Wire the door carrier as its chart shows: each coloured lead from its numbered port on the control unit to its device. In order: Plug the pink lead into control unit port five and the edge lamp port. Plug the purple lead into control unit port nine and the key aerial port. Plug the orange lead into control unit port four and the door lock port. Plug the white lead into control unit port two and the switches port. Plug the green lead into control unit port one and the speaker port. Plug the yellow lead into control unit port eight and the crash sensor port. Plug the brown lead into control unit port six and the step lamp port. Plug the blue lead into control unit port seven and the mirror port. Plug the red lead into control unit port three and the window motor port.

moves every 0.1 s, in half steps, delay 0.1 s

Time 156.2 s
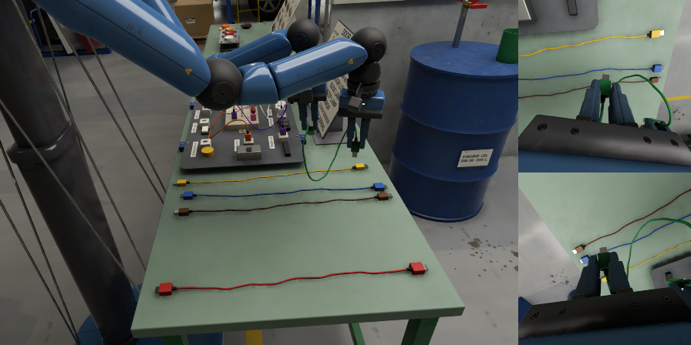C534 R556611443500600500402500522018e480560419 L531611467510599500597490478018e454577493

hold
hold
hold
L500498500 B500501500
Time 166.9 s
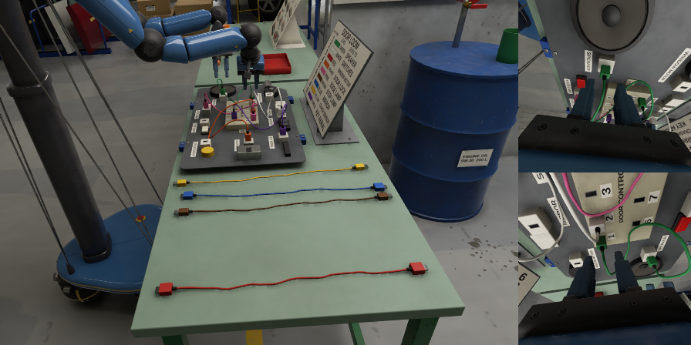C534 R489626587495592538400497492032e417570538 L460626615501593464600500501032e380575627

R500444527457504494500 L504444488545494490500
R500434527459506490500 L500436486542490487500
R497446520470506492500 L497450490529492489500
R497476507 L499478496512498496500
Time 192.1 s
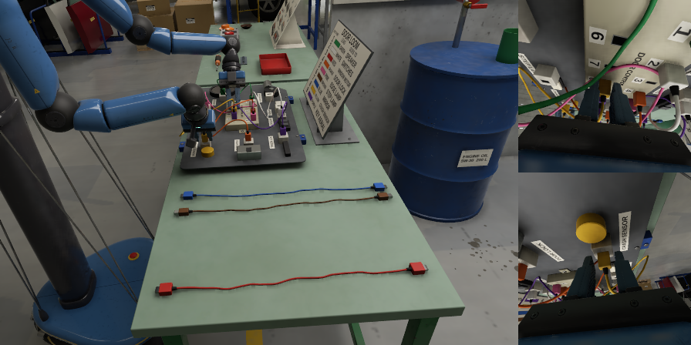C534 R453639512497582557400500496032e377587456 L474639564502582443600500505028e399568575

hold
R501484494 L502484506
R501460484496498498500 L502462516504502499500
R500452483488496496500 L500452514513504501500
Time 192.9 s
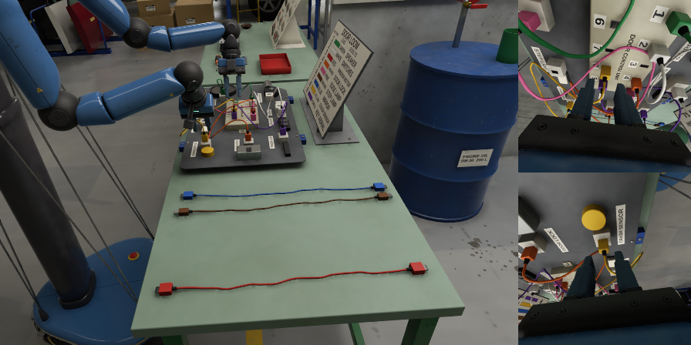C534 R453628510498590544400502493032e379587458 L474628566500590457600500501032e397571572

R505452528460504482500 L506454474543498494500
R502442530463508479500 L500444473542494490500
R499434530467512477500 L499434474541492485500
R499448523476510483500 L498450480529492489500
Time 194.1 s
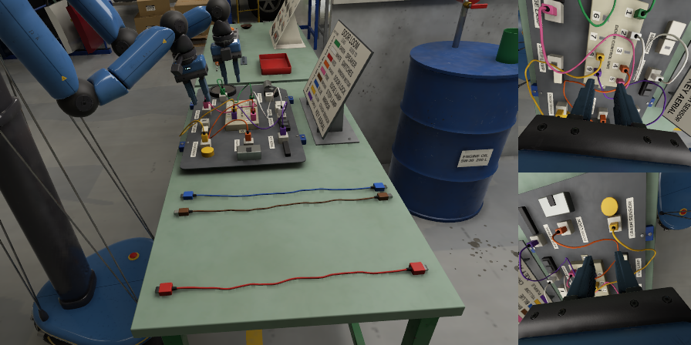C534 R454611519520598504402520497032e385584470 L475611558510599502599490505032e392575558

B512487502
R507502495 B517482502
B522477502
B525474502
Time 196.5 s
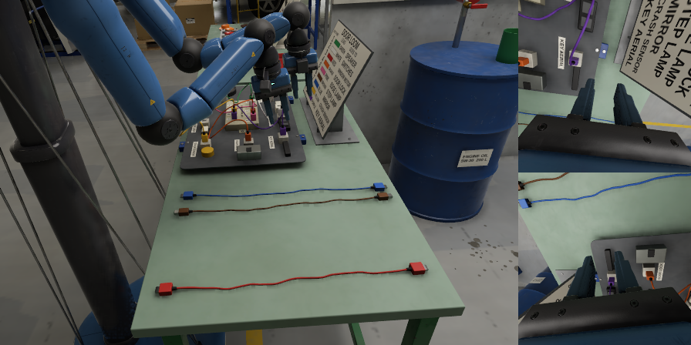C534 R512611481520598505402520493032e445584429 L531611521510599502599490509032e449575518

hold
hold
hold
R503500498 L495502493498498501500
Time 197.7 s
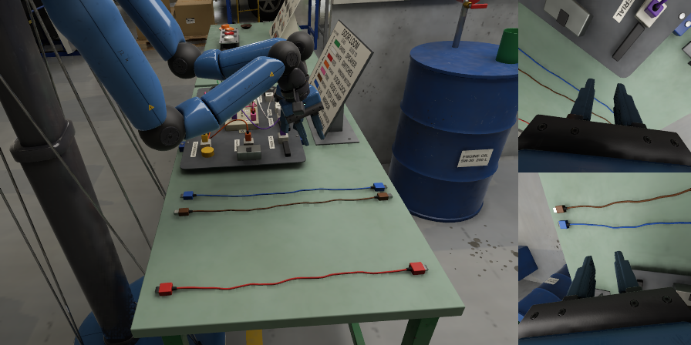C534 R537619460536593499408535485032e448584423 L516626484485598489583518552032e447576506

R554518425487494485500 L430532415502462530500
R552520421485494486500 L428530419506462530500
R548520419484494487500 L424528424511462529500
R544516420485494489500 L421526431514464530500
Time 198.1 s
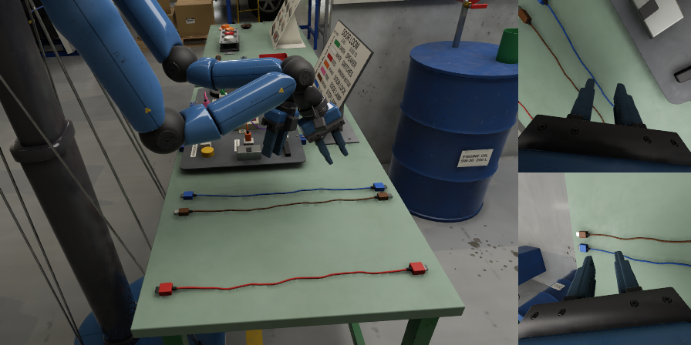C534 R548623446544589492412542477032e449584421 L503632467470594485562531572032e445576502

R537516420485492489500 L419524437516466530500
R534516420483492490500 L418522443518466529500
R528516419481494491500 L417518449521466529500
R527514420481494491500 L418518453524468530500
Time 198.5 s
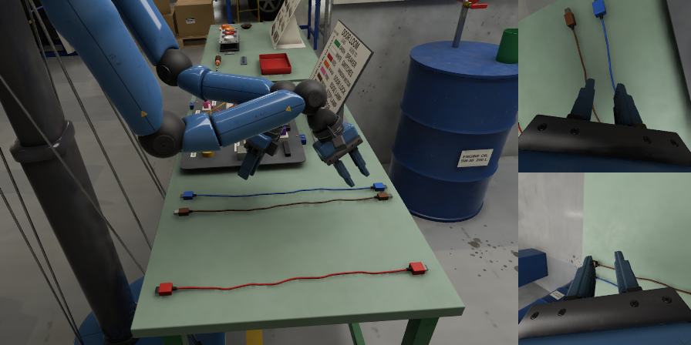C534 R557627428551584485417545467032e449584417 L485638453453587487532531589032e442576496

R522514421481492494500 L417516459527470528500
R519514420481492494500 L417514463529472526500
R515512421481494494500 L418512467532472524500
R510512427482494496500 L422510472531476522500
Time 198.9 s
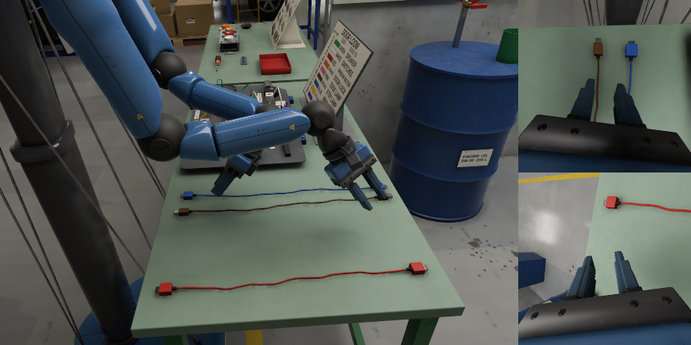C534 R563631408557578475422543455032e449585413 L464642442436577492502512599032e437577491

R506506457489496498500 L452506485519486513500
R501500487 L487500495
hold
R500500503
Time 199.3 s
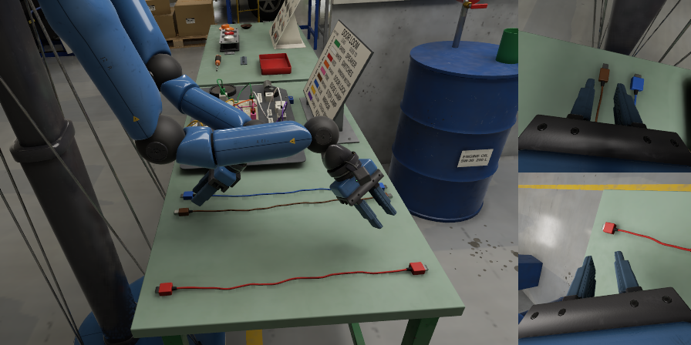C534 R564632400559576472424541450032e449585412 L455643439431572495493499600032e436577489

hold
hold
hold
L502500499
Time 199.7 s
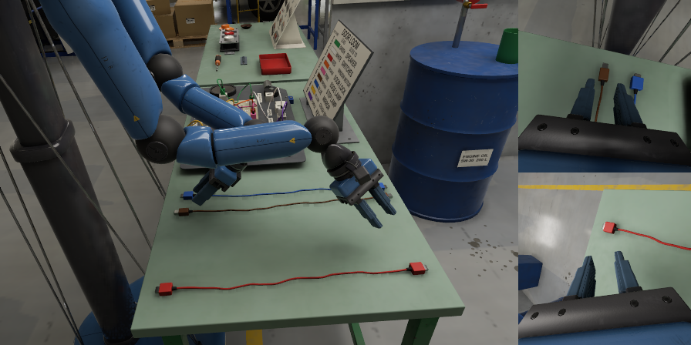C534 R564632400559576471423541450032e449585412 L455643439431572495493500600032e436577489

hold
hold
hold
L474516499499500508500
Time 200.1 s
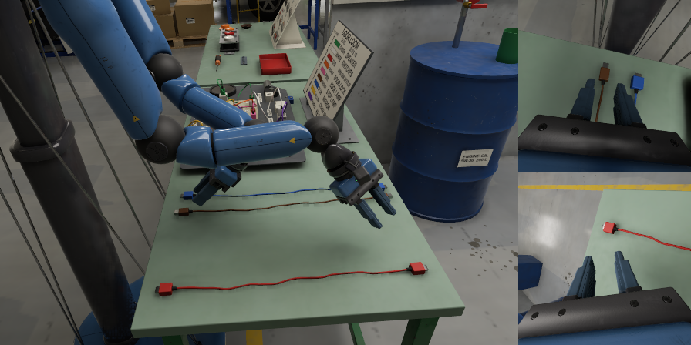C534 R564632400559576472423541451032e449585412 L456643439431572495493500600032e436577489

L453532496499500516500
L458532496499500516500
L474526499499498513500
L487524499499500513500
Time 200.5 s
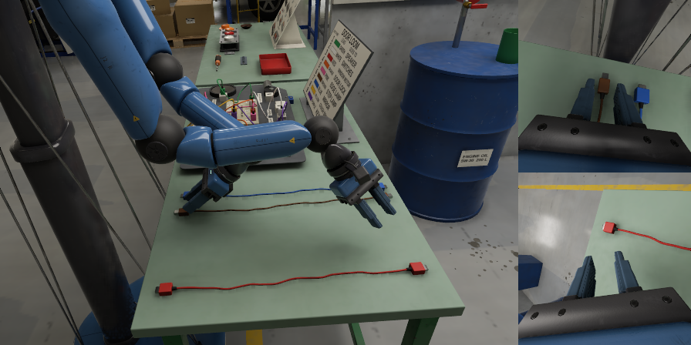C534 R564632400559576472423541451032e449585412 L448649439424565494493500600032e437576488

L496518498498500511500
L499508498
hold
hold
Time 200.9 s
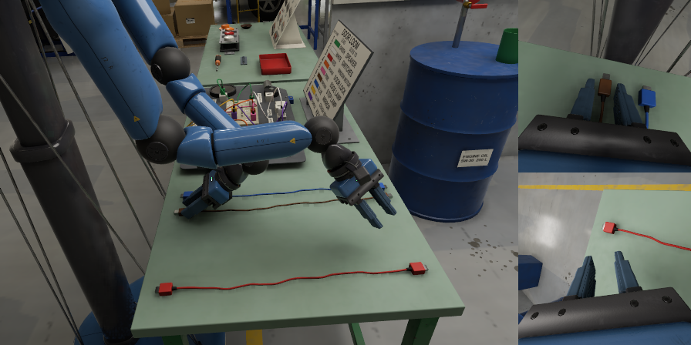C534 R564632400559576472423541451032e449585412 L447653438420560494492500600032e443571483

L498498501500500500468
hold
hold
hold
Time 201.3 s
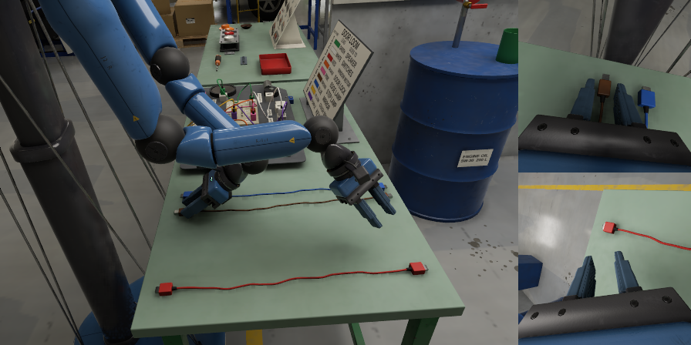C534 R564632400559576472423541451032e449585412 L447652439420560494492500600032e443571483

hold
hold
hold
hold
L503492498500500490500
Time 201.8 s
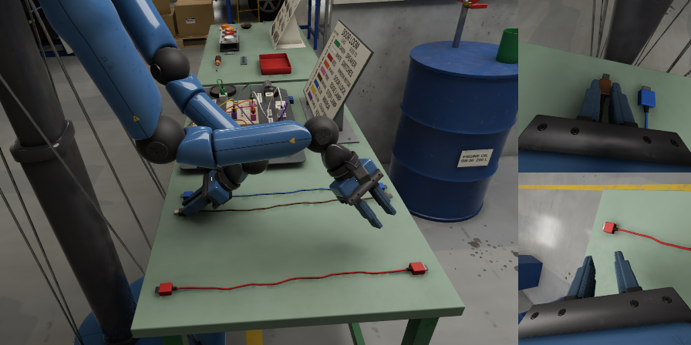C534 R564632400559576472423541451032e449585412 L447652439420560494492500600018e443571483

L508482494502502482500
R500498503499500498500 L503476498501502480500
R501500504499498498500 L501470502496500481500
R503502508497494500500 L500468507489504481500
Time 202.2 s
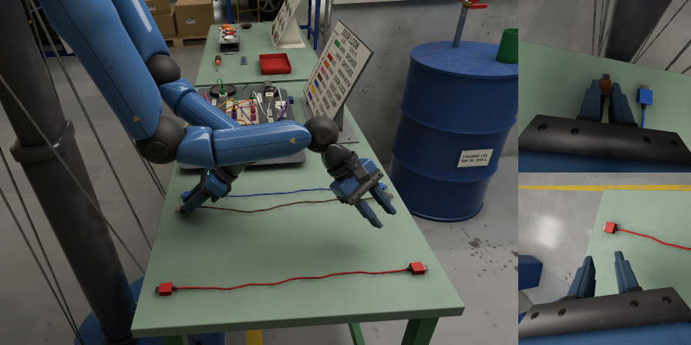C534 R564632400560575471424541450032e449585412 L448648438429570494493501600018e435577488

R505502514494490499500 L505468511482508481500
R508506521492484499500 L511474512473514482500
R510508527489482498500 L515478514466518483500
R510508532486480498500 L519482516463522482500
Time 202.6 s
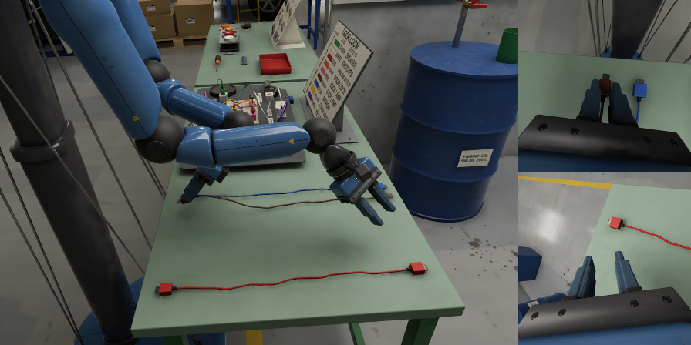C534 R565633404563573473429539441032e449585413 L450642440439578487503519598018e425583497

R510508535486476498500 L522484517463524479500
R508508536486476498500 L520488515464526477500
R507508537488478496500 L520492515464526474500
R505508538488476496500 L520494518466526473500
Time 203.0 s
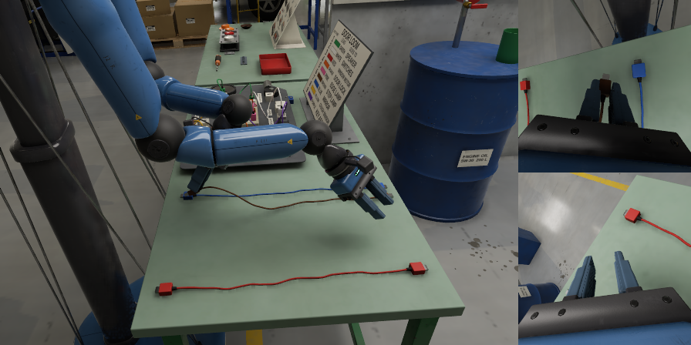C534 R568635412568569477441533426032e449585414 L454639444449582474526543586018e420585504

R506508540485476496500 L518496519468526472500
R506508540485476496500 L518496519469526470500
R503508539488476496500 L518496519471526469500
R502508540488476496500 L518496519473526465500
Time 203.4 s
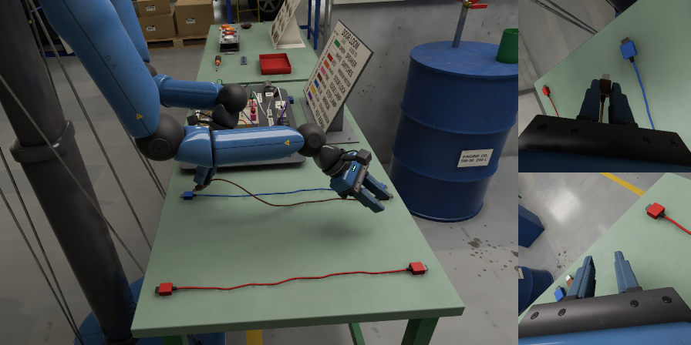C534 R569637421574565483457526413032e448585416 L459638448461584463552554566018e413587509

R500510542487478495500 L518496519475528464500
R500510542487478495500 L517496520477528465500
R500508542487476495500 L516494523479526463500
R498508543487476495500 L516488523482526461500
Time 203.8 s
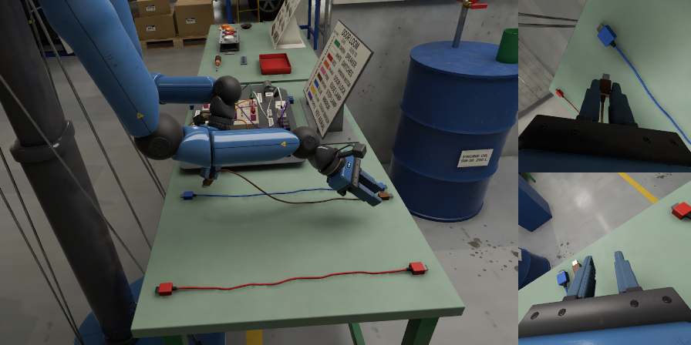C534 R569639430579561490474517405032e448585417 L463637452475585453578546542018e406588514

R496508542487476495500 L515484521484528460500
R494508543487476495500 L513478522485528459500
R492508545487476495500 L512474524487526458500
R492510545487476495500 L512470524490526458500
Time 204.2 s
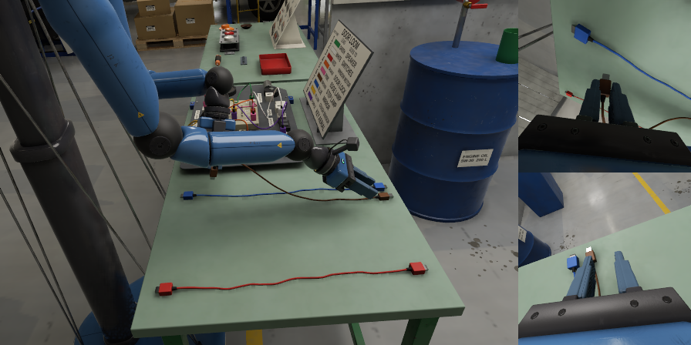C534 R568641440582557498493507401032e447585418 L466632458491584446596522519018e398588518

R491510543488478494500 L511470522492524461500
R496504525492486496500 L506482513495514476500
L502494503
R500500500
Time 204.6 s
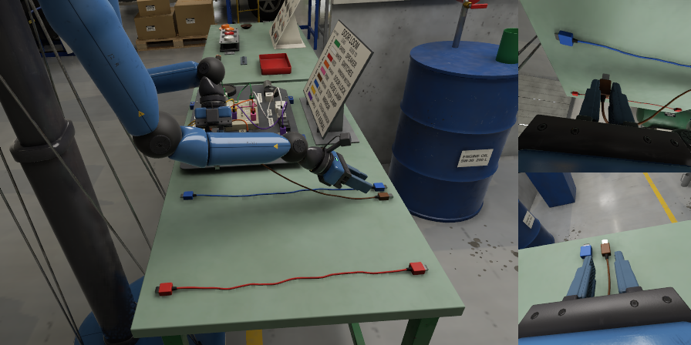C534 R567643447584554505506499400032e446585419 L468628461503582443600500505018e391587520

L500500500500500500500
hold
hold
hold
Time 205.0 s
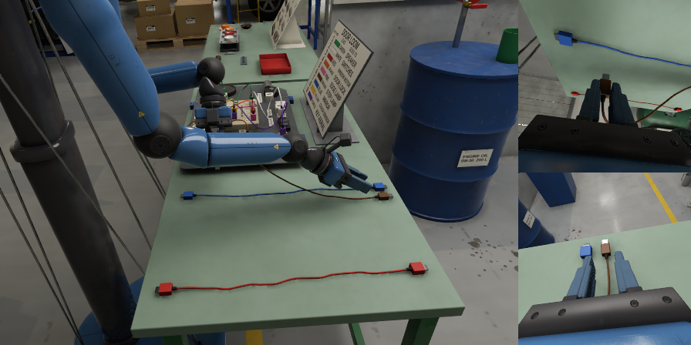C534 R567643447584554505506500400032e446585419 L468628461503582443600500505018e391587520

hold
R530514501500502503500
R556528502501502504500
R556530502501500504500
R540530501501500504500
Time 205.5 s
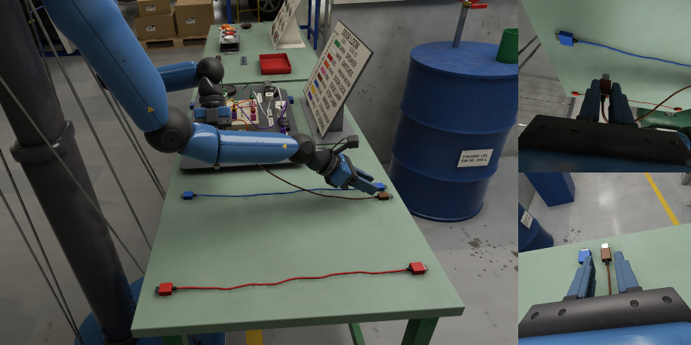C534 R574647447583556504505500400032e458581422 L468628461503582443600500505018e391587520

R522526499
R506522501
R498512501
hold
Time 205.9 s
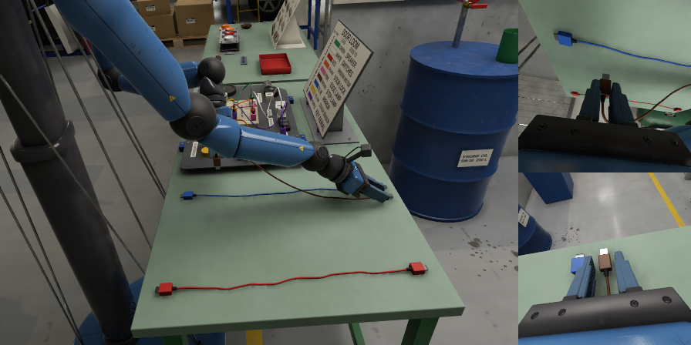C534 R579652447582557504505500400032e465578424 L468628461503582443600500505018e391587520

hold
R500500500500500500468
hold
hold
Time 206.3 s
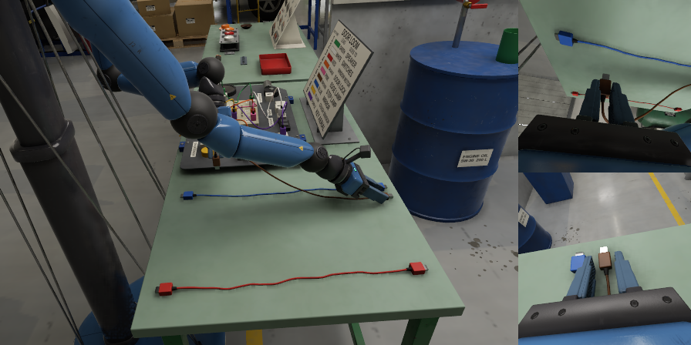C534 R579652447582557504505500400032e465577424 L468628461503582443600500505018e391587520

hold
hold
hold
hold
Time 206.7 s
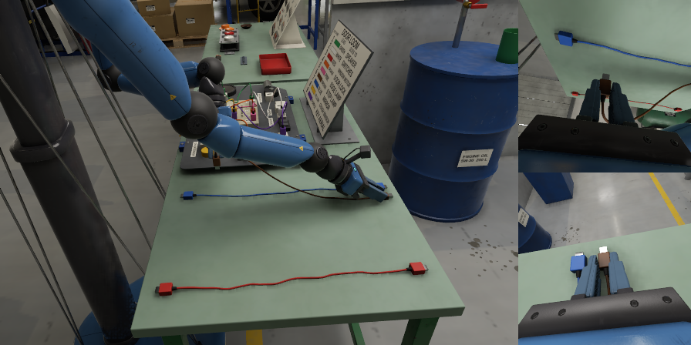C534 R579652447582557504505500400018e465577424 L468628461503582443600500505018e391587520

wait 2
R480482499499502498500 L502500499
R460464499500502497500 L507500503502500499500
R454458501506504498500 L523502511505500497500
R460460506510508500500 L541504520511500495500
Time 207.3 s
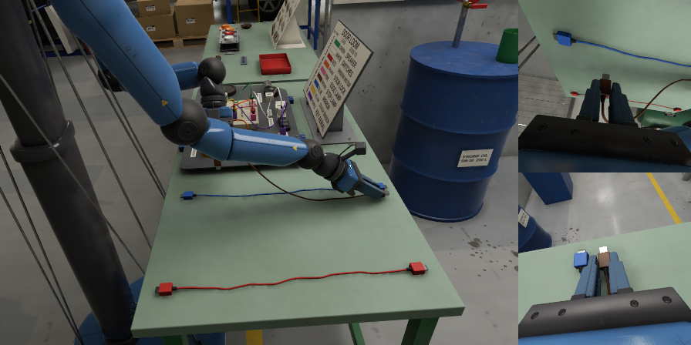C534 R575649447582556504504500400018e457581422 L469628462503582443600500505018e392587520

R469468512515514504500 L566506534517500493500
R478476518520518508500 L588504548521500492500
R485480523521520509500 L600502561524498493500
R487484526523522511500 L605496572527498493500
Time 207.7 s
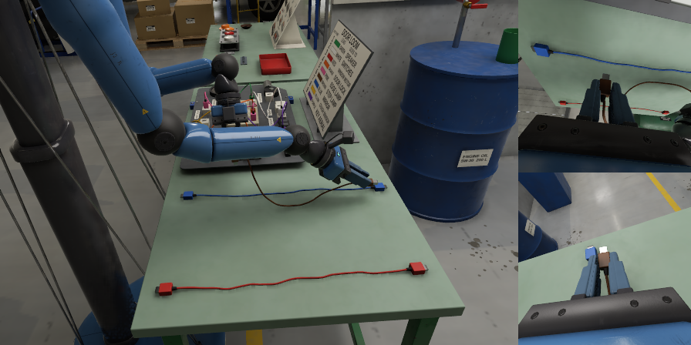C534 R567641450581558502494512401018e448584420 L482629469507588453600495505018e402588516

R485482528524522513500 L603488579528498495500
R481480528524522513500 L594480581528496495500
R476480529524522513500 L583476579527496496500
R473480531525524514500 L570474575523496498500
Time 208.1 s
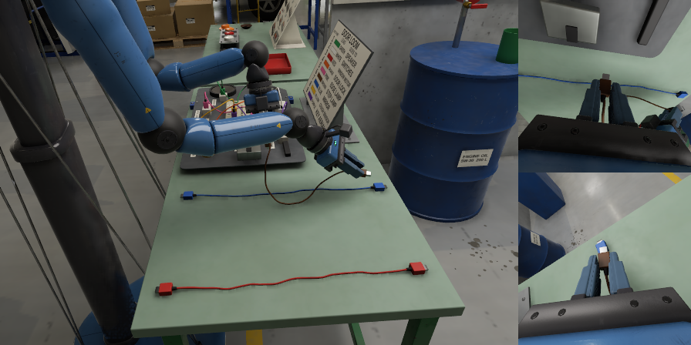C534 R564637456576565500476528407018e448584422 L505627486511595471599490505018e421586514

R469480536528526515500 L556474566519496499500
R463476541529528516500 L545478554514496500500
R452474546529532521500 L533482543512498499500
R445472547529534524500 L524484534510498500500
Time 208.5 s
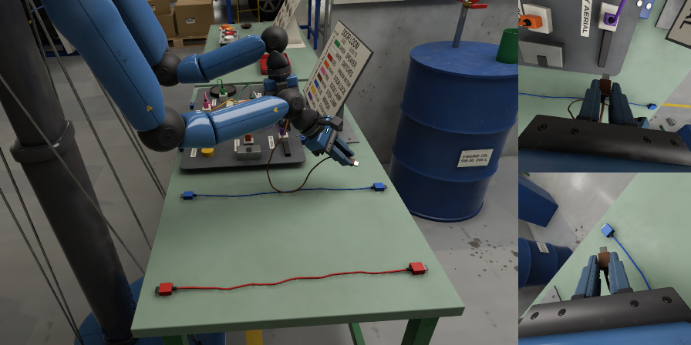C534 R556633464568574500454542422018e447584424 L518621500512598485599488506018e434582514

R436468548529534524500 L520484532508498501500
R430466550527534525500 L520484532507498500500
R423466550525534529500 L520482532507498500500
R417462549524534530500 L522482534508498501500
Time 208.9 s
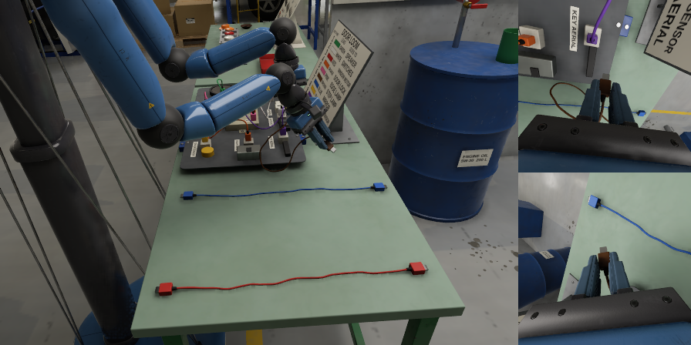C534 R540625476551586502426546451018e446584428 L524618509512599492599488506018e441579516

R408458546522536531500 L523480535508498501500
R399456545518536532500 L519480538508496501500
R392452538513536532500 L519478538508496501500
R396454530510532532500 L518478536508498501500
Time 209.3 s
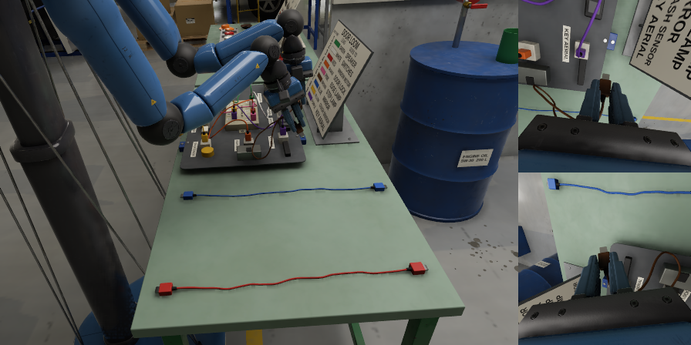C534 R522617485534594504409534477018e445584430 L528614516511599498599489508018e445577517

R434472517505518521500 L511486522506498501500
R478490503501506509500
hold
R502500499 L499500498
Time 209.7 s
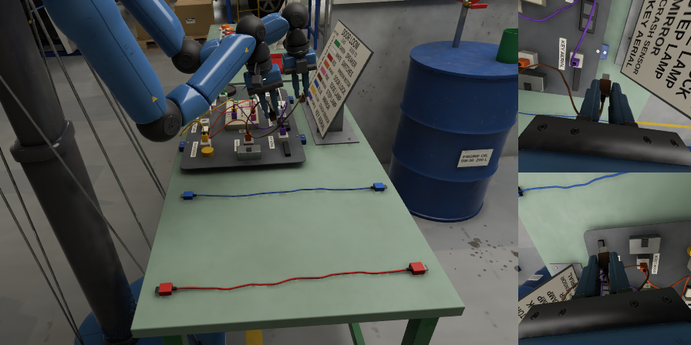C534 R507610489520598504402521492018e445583432 L531611521510599502599490509018e449575518

hold
hold
hold
hold
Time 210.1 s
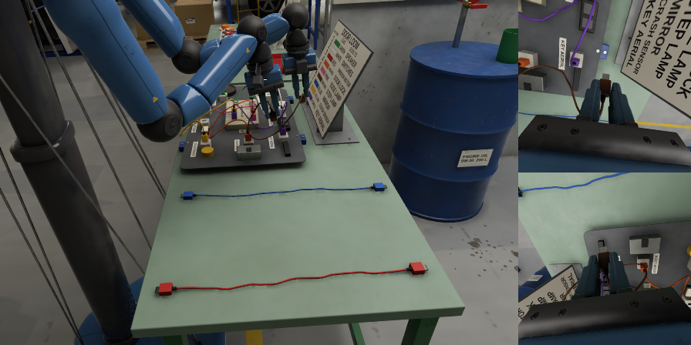C534 R507610488520598505402520492018e445583432 L531611521510599502599490509018e448575518

B497504500
B494510499
B490515499
B487520499
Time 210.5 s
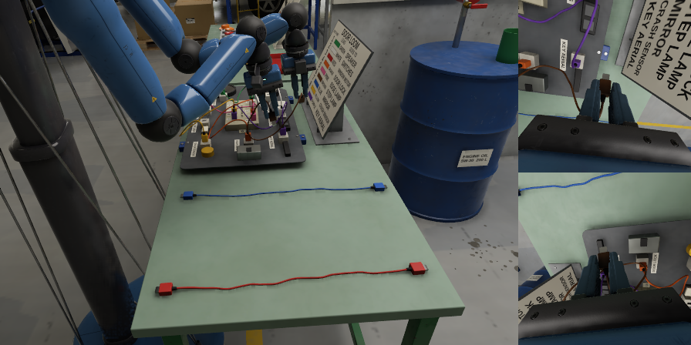C534 R506611489520598505402520493018e443583434 L530611522510599502599490509018e447575519

B484525498
B481529498
B478533498
B477536497
